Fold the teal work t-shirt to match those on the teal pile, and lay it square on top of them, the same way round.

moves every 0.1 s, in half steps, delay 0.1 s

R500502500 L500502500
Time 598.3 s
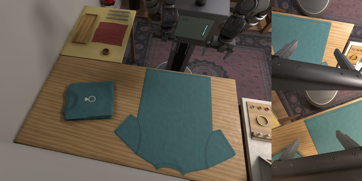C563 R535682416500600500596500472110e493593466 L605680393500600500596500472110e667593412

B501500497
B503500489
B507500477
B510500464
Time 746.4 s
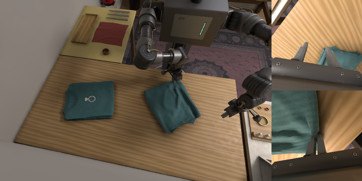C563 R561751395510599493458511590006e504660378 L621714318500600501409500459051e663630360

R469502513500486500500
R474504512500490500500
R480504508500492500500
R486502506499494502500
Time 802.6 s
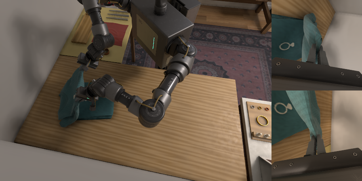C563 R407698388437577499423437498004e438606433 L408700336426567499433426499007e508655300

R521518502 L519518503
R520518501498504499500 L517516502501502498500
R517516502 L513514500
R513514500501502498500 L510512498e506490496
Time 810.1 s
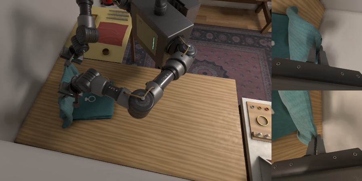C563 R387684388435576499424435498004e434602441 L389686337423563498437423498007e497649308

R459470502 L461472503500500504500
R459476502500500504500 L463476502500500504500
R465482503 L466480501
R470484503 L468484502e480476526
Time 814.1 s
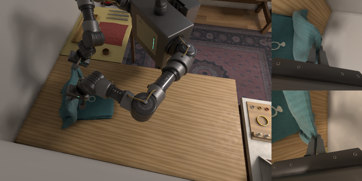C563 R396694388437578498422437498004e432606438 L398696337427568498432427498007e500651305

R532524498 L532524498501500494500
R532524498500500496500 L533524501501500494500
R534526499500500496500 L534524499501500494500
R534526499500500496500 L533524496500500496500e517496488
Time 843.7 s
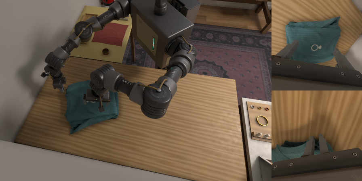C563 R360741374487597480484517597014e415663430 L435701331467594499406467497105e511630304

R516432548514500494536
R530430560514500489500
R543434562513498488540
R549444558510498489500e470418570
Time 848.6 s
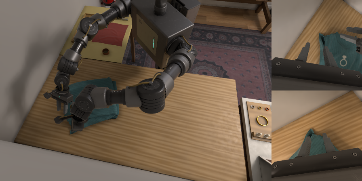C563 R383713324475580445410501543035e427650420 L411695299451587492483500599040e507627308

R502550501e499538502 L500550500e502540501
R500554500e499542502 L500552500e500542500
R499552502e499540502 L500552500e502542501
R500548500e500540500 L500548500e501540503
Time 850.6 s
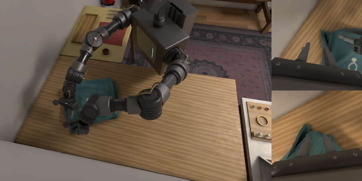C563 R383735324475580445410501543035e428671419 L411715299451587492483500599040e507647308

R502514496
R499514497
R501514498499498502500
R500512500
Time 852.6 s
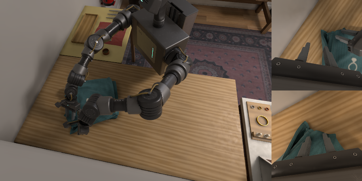C563 R383742323475580445410501543035e428676418 L411715299451587492483500599040e507647308

hold
hold
hold
R500504500500500500494
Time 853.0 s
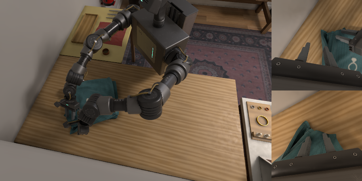C563 R383742323479579443408504540035e427677419 L411714299451587492483500599040e507647308

hold
hold
hold
R500504500501500498495
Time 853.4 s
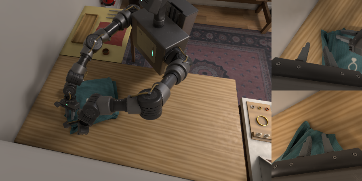C563 R383742323479579442408504540030e427677419 L411715299451587492483500599040e507647308

hold
hold
hold
R500504500500500500495
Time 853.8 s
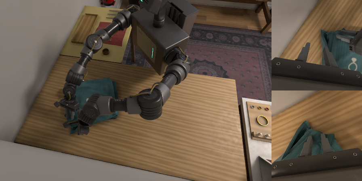C563 R383742323479579443408505540025e427677419 L411715299451587492483500599040e507647308

hold
hold
hold
R500504500502500501496
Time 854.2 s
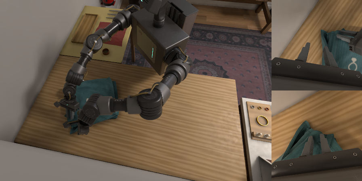C563 R383742323479579443408505540020e427677419 L411715299451587492483500599040e507647308

hold
R500504500500500500500
hold
R500504500500500500495
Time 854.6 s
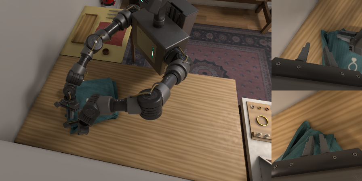C563 R383742323479579443408504540017e427677419 L411715299451587492483500599040e507647308

hold
R500504500
hold
R500504500500500500494
R500504500500500500494
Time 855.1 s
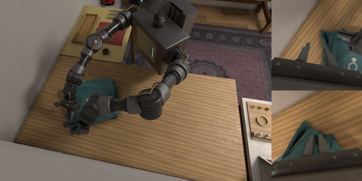C563 R383742323479579443408504540012e427677419 L411715299451587492483500599040e507647308

R500504500500500500495
hold
hold
hold
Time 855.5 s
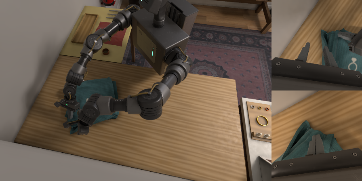C563 R383742323479579443408505540000e427677419 L411715299451587492483500599040e507647308

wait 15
R498502499
R498500499500502500540
R500496500500504500500
R500490500499506502500
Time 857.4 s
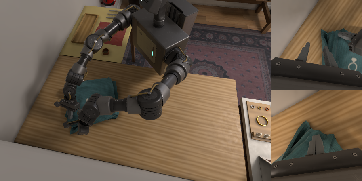C563 R383742323479579443409505540007e427677419 L411715299451587492483500599040e507647308

R500488500499508502500
R501486498498510504500
R502486496498514504500
R504486497498516504500
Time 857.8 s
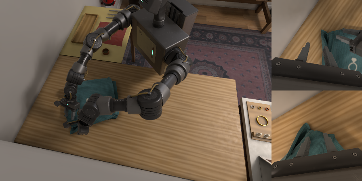C563 R383739323474578444411503546040e427674419 L411715299451587492483500599040e507647308

R504486496499518506500
R503486495500522509500
R504488491499526511500
R504492491498528513500
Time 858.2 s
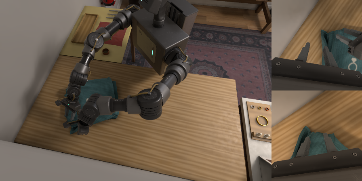C563 R384736322463577447418500558040e430672417 L411715299451587492483500599040e507647308

R504500493498524513500
R505500489496520512500e536522473
R503500490496518509500e529538477
R504508493498516508500e522548482
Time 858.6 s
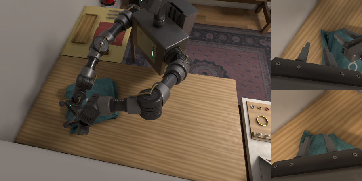C563 R385735320449572453429495570040e437675412 L411715299451587492483500599040e507647308

R502514501501516507500e510542494
R498514508502514505500e501522498
R499508506501508503500e501506498
Re502496501
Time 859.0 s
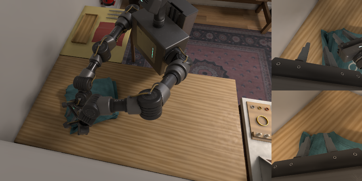C563 R385737320442570458436493577040e440683410 L411715299451587492483500599040e507647308

hold
hold
hold
R499506497
R499510497
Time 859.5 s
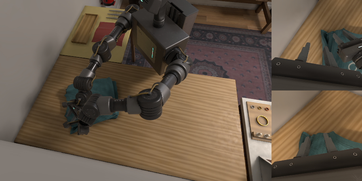C563 R385737320441570459437492577040e440684410 L411715299451587492483500599040e507647308

R502512496e496508503
R499510497499500502500e491506504
R498512499
R501512498
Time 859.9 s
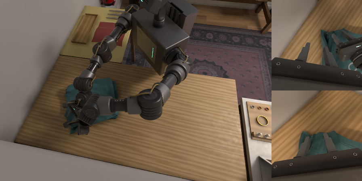C563 R385738319441570459437492577040e440686410 L411715299451587492483500599040e507647308

R503512499
R501512498
R498512499e493508505
R500512500e488508505
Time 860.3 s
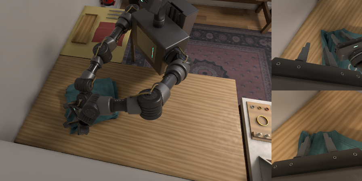C563 R385740319441569458437492577040e441687409 L411715299451587492483500599040e507647308

R499512502e488506505
R500514500e495506502
R498512499
R500502500
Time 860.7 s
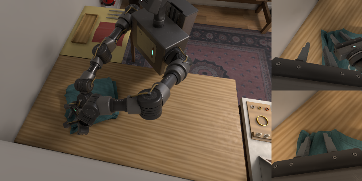C563 R385742319441569458437492577040e439689410 L411715299451587492483500599040e507647308

hold
hold
hold
hold
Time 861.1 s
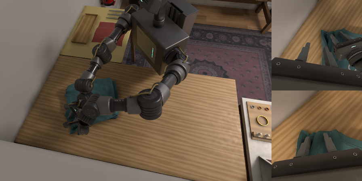C563 R385742319441569458437492577040e439689411 L411715299451587492483500599040e507647308

hold
hold
hold
R499504502500500500492
R496506503
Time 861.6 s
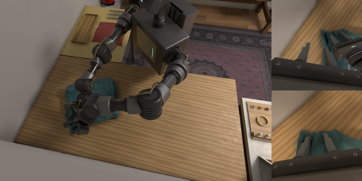C563 R385742319441569458437492577040e439689411 L411715299451587492483500599040e507647308

R496504504498500499490
R496504504
R496506504501500498493
R495506506
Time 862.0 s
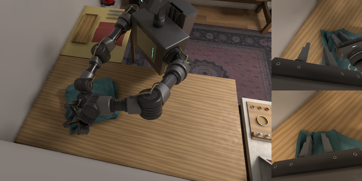C563 R385742320441569458436493577028e437690412 L411714299451587492483500599040e507647308

R496504504500500500495
R493506505
R495506506500500500495
R495504506
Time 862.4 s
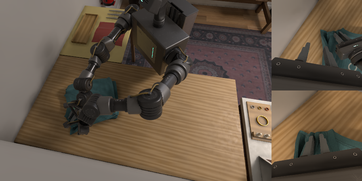C563 R384742321441569458437493577013e436690413 L411715299451587492483500599040e507647308

R496504504501500498494
R495506506501500498494
R495506506
R495504506
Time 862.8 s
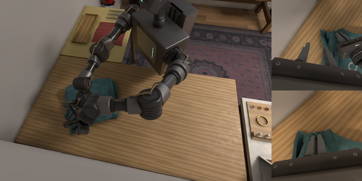C563 R383742322441569458437493577006e434690414 L411715299451587492483500599040e507647308

hold
R496504503500500500490
hold
hold
